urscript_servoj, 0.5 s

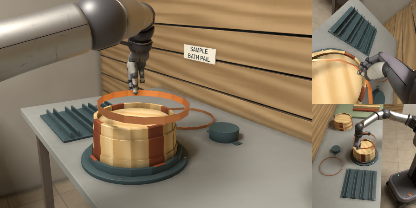R joints 107 32 70 61 -66 -71 -19, 605 -153 157, -24 -22 -95, 68 65 -33, 0, tips 13 34 104, 20 43 104, 5 45 105, -9 36 47. Torso joints 725. Base. Camera -98 -646 380, 82 50 -29, 52 -85 0
servoj([1.8741, 0.5664, 1.2246, 1.0612, -1.1570, -1.2462, -0.3338])
rq_move(255)
set_thumb([0.013, 0.034, 0.104])
set_index([0.020, 0.043, 0.104])
set_middle([0.005, 0.045, 0.105])
set_ring([-0.009, 0.036, 0.047])
set_torso([0.725])
set_base([0.000, 0.000, 0.0000])

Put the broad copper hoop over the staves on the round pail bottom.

servoj([1.8295, 0.4043, 1.2170, 0.8690, -1.1313, -1.2484, -0.3273])
set_thumb([0.020, 0.075, 0.073])
set_index([0.015, 0.024, 0.093])
set_middle([0.003, 0.024, 0.090])
